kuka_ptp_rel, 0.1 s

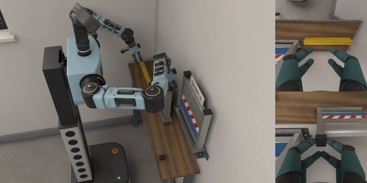R joints 99 30 -97 106 77 -79 -13, 505 -54 297, 35 3 -93, -2 100 2, 21, tips 18 -18 131, 19 19 131, -19 6 126, -19 -6 126. L joints 72 98 -91 130 67 -58 -51, 391 378 192, 32 0 -95, -1 100 0, 38, tips 19 27 131, 19 -27 131, -19 -28 131, -19 27 131. Torso joints 761. Base. Camera 125 -1087 1309, 12 71 -69, 98 -19 -1

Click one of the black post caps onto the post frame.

R: PTP_REL {A1 0.07, A2 -0.01, A3 -0.09, A4 -0.09, A5 0.07, A6 0.09, A7 -0.06}
R: GRIP(6.1)
L: PTP_REL {A1 0.01, A2 -0.09, A3 0.02, A4 -0.06, A5 0.02, A6 -0.05, A7 0.01}
L: GRIP(38.1)
